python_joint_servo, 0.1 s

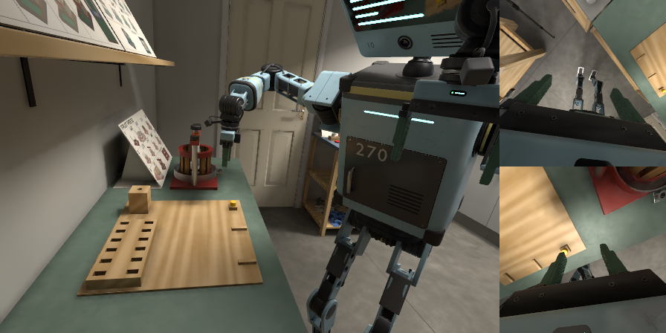R joints 55 109 -55 126 -88 69 69, 278 -505 169, 3 -2 -100, -74 -68 0, 64. L joints 115 36 -68 108 107 -114 77, 402 159 384, 0 0 -100, 0 -100 0, 110. Torso joints 481. Base. Camera 892 232 494, -67 -66 -34, -72 69 8
right.servo_j([0.966, 1.909, -0.967, 2.197, -1.533, 1.202, 1.200])
right.gripper.move(0.064)
left.servo_j([2.013, 0.623, -1.179, 1.885, 1.871, -1.985, 1.352])
left.gripper.move(0.110)
torso.move(0.481)
base.move(0.000, 0.000, 0.000)

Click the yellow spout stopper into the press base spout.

right.servo_j([0.904, 1.804, -0.973, 2.319, -1.784, 1.164, 1.357])
